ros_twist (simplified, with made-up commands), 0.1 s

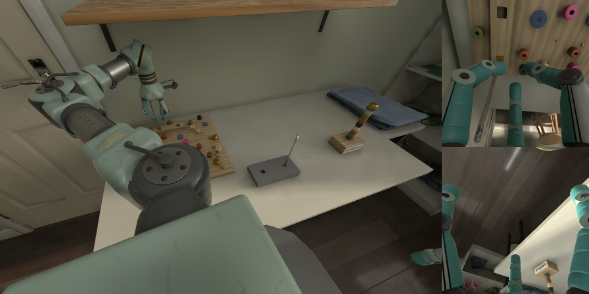R 451 -34 227, 0 0 -100, 0 100 0, 142, tips 0 -82 147, 71 41 147, -71 41 147. L 42 737 125, 0 0 -100, 54 -84 0, 28, tips 0 22 146, 19 -11 147, -19 -11 147. Base. Head 67 46. Camera 54 77 550, 27 64 -72, 92 -38 0

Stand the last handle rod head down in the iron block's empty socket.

right_twist: {linear: {x: 0.000, y: 0.000, z: 0.000}, angular: {x: 0.00, y: 0.00, z: 0.00}}
right_gripper: {position: 0.142}
right_thumb: {thumb_x: 0.000, thumb_y: 0.000, thumb_z: 0.000}
right_index: {index_x: 0.000, index_y: 0.000, index_z: 0.000}
right_middle: {middle_x: 0.000, middle_y: 0.000, middle_z: 0.000}
left_twist: {linear: {x: -0.037, y: 0.048, z: 0.001}, angular: {x: 0.00, y: 0.00, z: 0.00}}
left_gripper: {position: 0.028}
left_thumb: {thumb_x: 0.000, thumb_y: 0.000, thumb_z: 0.000}
left_index: {index_x: 0.000, index_y: 0.000, index_z: 0.000}
left_middle: {middle_x: 0.000, middle_y: 0.000, middle_z: 0.000}
cmd_vel: {linear: {x: 0.000, y: 0.000}, angular: {z: 0.00}}
head: {pan: 0.00, tilt: 0.00}
